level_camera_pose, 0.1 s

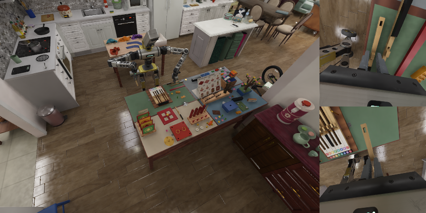R -268 1126 1256, 0 100 0, -94 0 -35, 8. L 257 1379 1505, 0 100 0, 42 0 -91, 21. Base. Camera 1407, 2 80 60, 100 -3 0
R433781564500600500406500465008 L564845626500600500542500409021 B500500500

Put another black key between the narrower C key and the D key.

R433781564500600500406500465000 L564845626500600500542500409000
